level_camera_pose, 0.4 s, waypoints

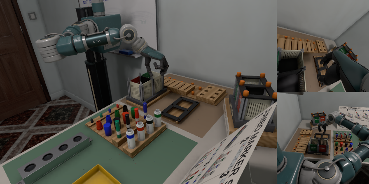R 58 321 794, 4 100 0, 99 -4 11, 33, tips 15 23 125, 24 71 126, 7 71 125, -10 41 66, -21 39 59. Base. Camera 490, -4 46 89, 100 8 0
R515580449504600500599496511033t500500500i500500500m500500500r500500500l500500500 B500500500

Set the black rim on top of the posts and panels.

R529580438502600500585498553032i500499500r500500499
